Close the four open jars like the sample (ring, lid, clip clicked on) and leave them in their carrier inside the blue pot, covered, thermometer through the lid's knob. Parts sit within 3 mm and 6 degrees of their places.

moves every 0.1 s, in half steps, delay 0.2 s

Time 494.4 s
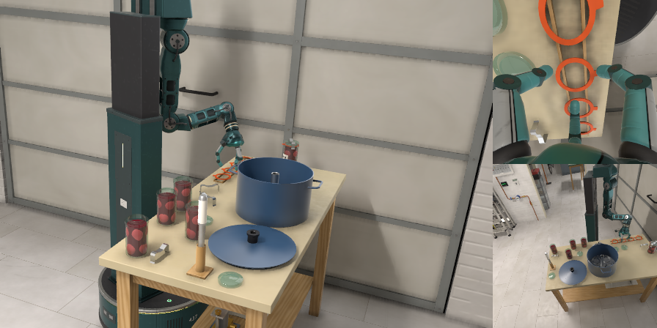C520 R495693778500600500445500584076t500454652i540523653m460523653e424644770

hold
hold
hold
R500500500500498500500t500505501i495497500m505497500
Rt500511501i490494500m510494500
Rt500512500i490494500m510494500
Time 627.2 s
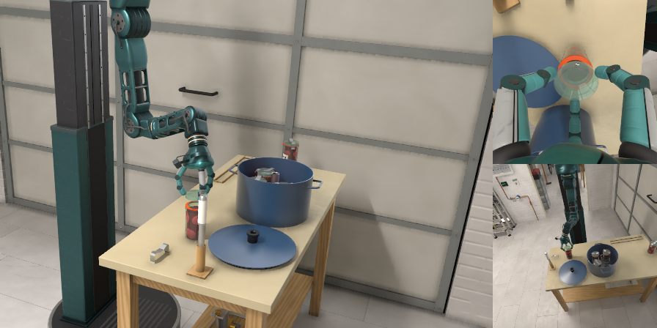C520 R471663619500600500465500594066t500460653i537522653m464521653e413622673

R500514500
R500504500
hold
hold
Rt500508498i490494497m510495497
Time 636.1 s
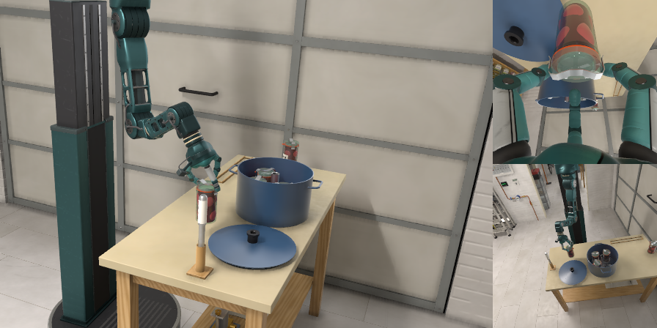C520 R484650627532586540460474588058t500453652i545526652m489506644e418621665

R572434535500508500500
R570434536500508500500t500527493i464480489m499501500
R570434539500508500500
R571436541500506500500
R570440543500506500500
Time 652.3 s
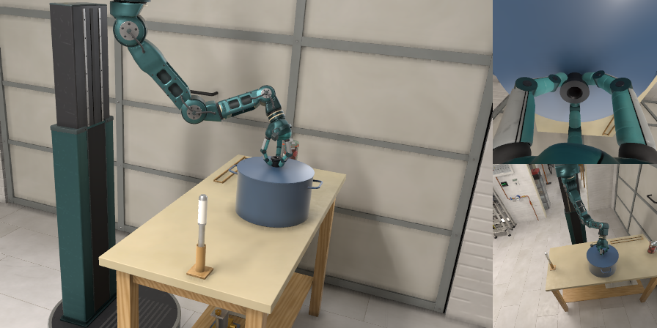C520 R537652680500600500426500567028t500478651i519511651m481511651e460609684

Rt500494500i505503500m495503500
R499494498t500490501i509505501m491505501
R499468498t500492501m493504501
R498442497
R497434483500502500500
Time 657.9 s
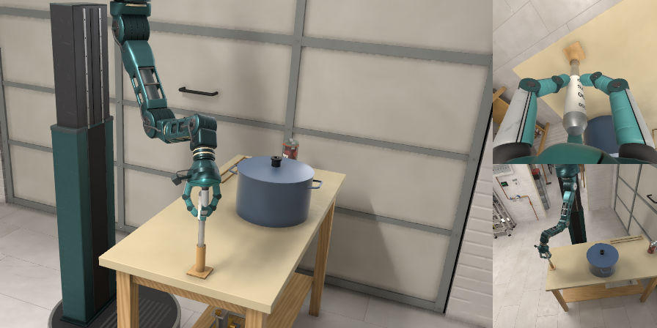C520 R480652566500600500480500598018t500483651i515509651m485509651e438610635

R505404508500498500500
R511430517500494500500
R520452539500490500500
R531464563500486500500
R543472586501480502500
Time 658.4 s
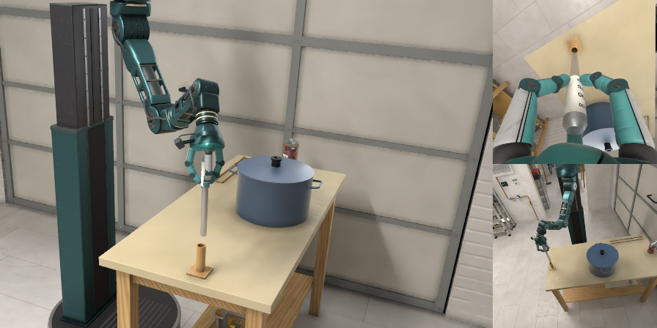C520 R481629569500600499477501597018t500483651i515509651m485509651e442605631

R553472602501476502500
R556472611500474500500
R556472611500474500500
R555472609503474501500
R555472609503474501500
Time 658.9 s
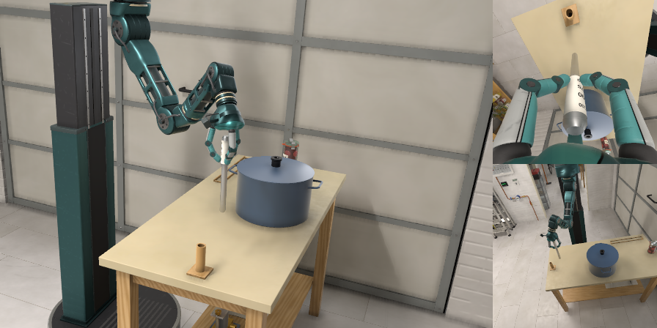C520 R494621595500600498458502591018t500483651i515509651m485509651e448608641

R557472608503474501500
R558472610502474499500
R556472611500474500500
R555472609500476500500
R555472609502476499500
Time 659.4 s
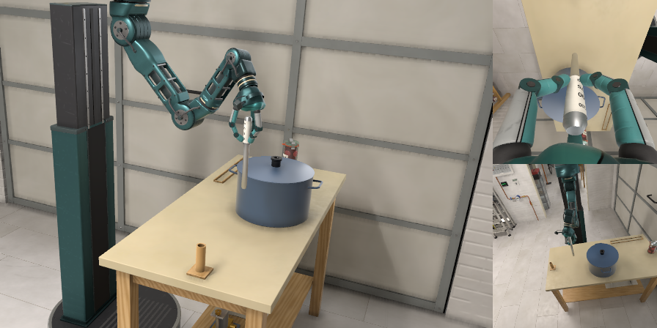C520 R510613625500600499436501577018t500483651i515509651m485509651e458607654

R555472609503474501500
R556472607501474502500
R554472608500474500500
R555472609502474499500
R554476608502474499500
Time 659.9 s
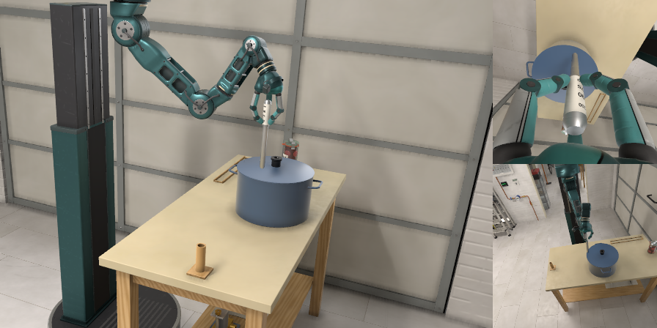C520 R525605656499600499420500560018t500483651i515509651m485509651e469600669

R545484590502478499500
R534494568502484499500i484490491m517489490
R518498536i484490491m517489490
R505500511501498497500i484490491m517489490
Ri484490491m517489490
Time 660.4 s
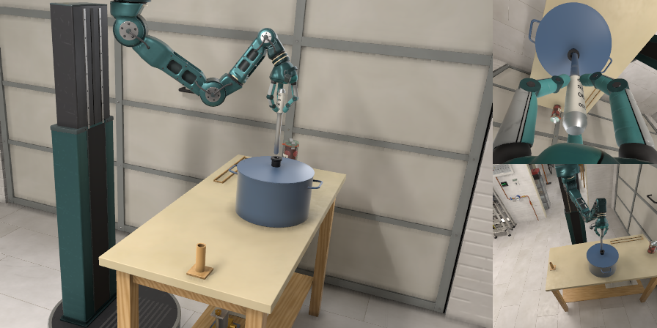C520 R537601680499600500409500542018t500483651i515509651m485509651e476592683

Ri484490491m517489490
R499498498i484490491m517488490
Ri484490491m517488490
R502504499i484490491m517488490
R501514497501500502500i484490491m517488490
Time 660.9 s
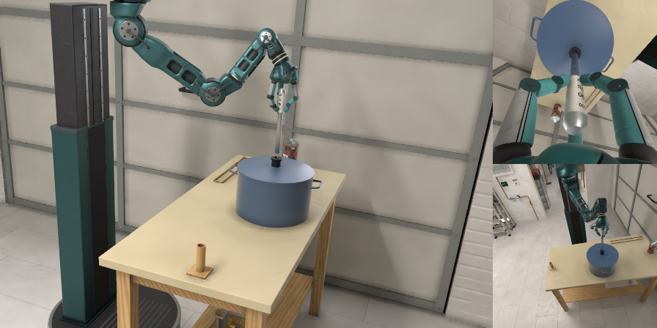C520 R537601680501600500409501542018t500483651i515509651m485509651e476592684

R499522498i484490491m517488489
R499522498i484490491m517488489
R500522500i484490491m517488489
R500524500i484490491m517488489
R500534500i484490491m517488489
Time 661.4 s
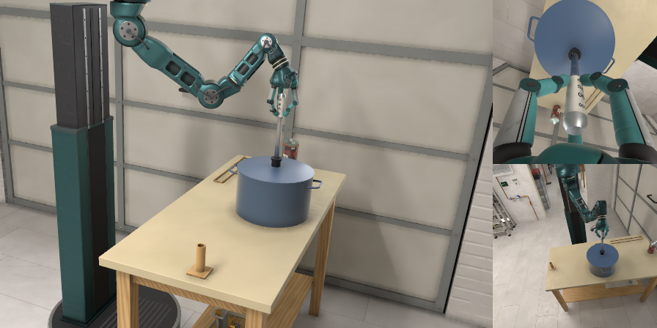C520 R537606680500600500409500542018t500483651i515509651m485509651e475594684

R500548500i484490491m517488489
R500562500i484490491m517488489
R500572500i484490491m517488489
R500576500i484490491m517488489
R500578500i484490491m517488489
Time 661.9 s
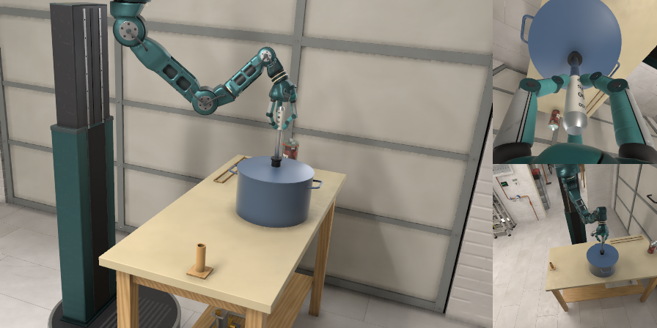C520 R538617680500600500409500542018t500483651i515509651m485509651e470600683

R497574499i484490491m517488489
R497564499i484490491m517488489
R500552500i484490491m517488489
R500536500i484490491m517488489
R500522500i484490491m517488489
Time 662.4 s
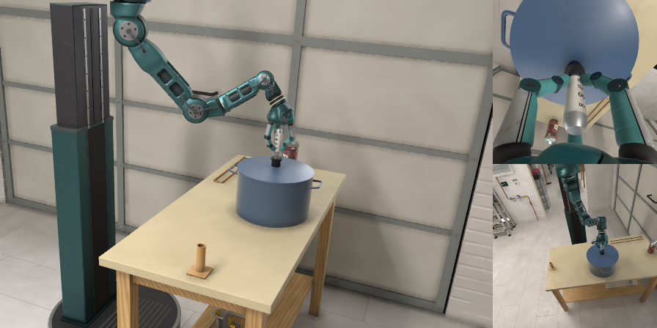C520 R537637680500600500409499542018t500483651i515509651m485509651e462608682

Ri484490491m517488489
Ri484490491m517488489
Ri484490491m517488489
Ri484490491m517488489
Rt500507497i492495496m509494495
R500500500500498500500t500499500i499500500m501500500
Ri501500500m499500500
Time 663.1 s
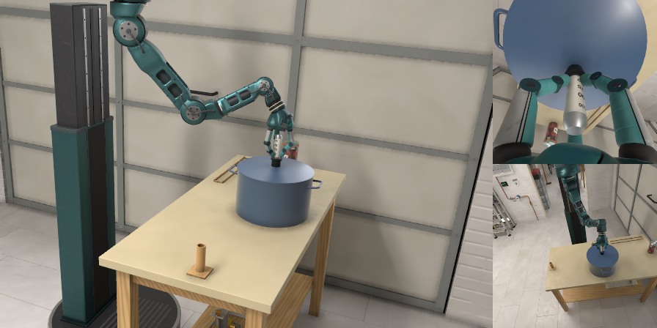C520 R537643680500600500409500542018t500483651i515509651m485509651e460609682

Rt500499500i501501500m499501500
Rt500498500i502501500m499501500
R500500500t500497500i502501500m498501500
R500484500t500490500i508505500m492505500
R500456500t500488501i510506501m489506501
R499424498i509505501
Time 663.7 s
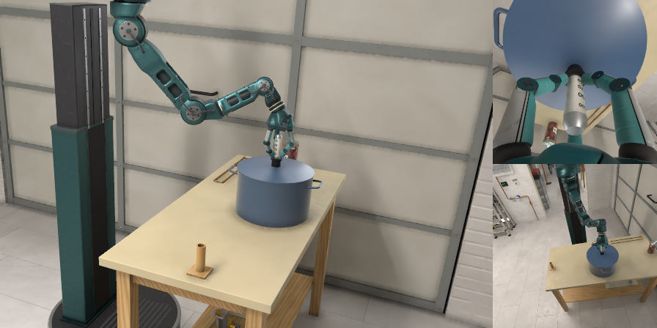C520 R537643680500600500409500542026t500479652i518510652m482510652e460609682

R497400499
R483400499t500498500
R458424501
R441450500i501501500
R432472498
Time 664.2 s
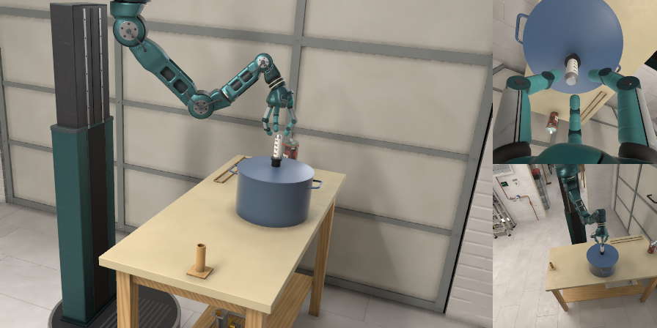C520 R535620680501600500409500542048t500467652i528516652m472516653e466604683

R445488499
R474498500
hold
hold
hold
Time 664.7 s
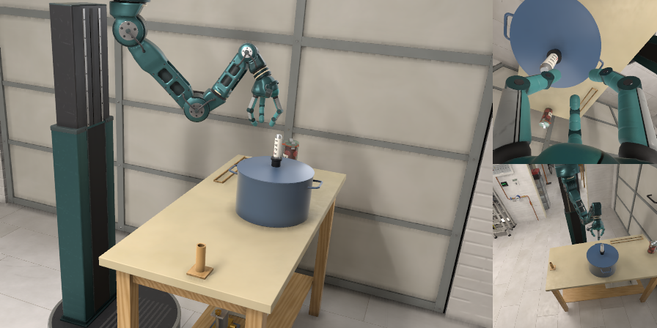C520 R522614680501600500409501542049t500467652i529517652m472516653e463607683

hold
hold
hold
hold
hold
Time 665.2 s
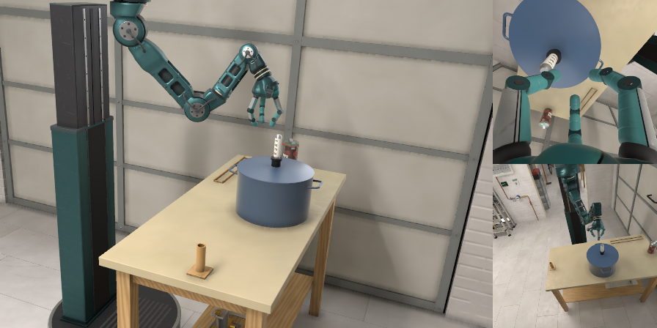C520 R522615680500600500409500542049t500467652i529517652m472516653e463607683

hold
hold
hold
hold
hold
hold
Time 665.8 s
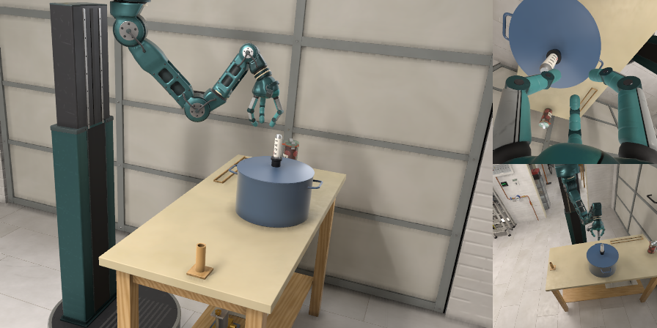C520 R522615680500600500409500542049t500467652i529517652m472516653e463607683

hold
hold
hold
hold
hold
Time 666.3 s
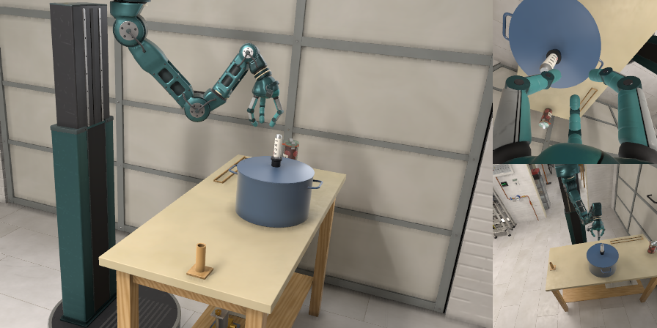C520 R522615680500600500409500542049t500467652i529517652m472516653e463607683

done
